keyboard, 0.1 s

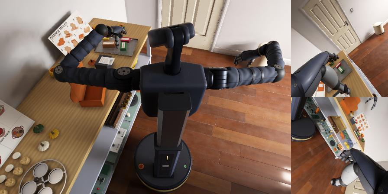R 677 979 989, 2 96 26, -100 0 7, 72, tips 15 3 125, 21 90 125, 4 90 125, -12 91 121, -27 90 109. L -187 762 1026, 11 96 24, -40 26 -88, 96, tips 15 12 123, 21 -106 124, 4 -107 125, -12 -107 122, -28 -104 102. Base. Camera 1951, -3 81 59, 100 3 0

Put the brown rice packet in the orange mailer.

B 25 0 -1.1
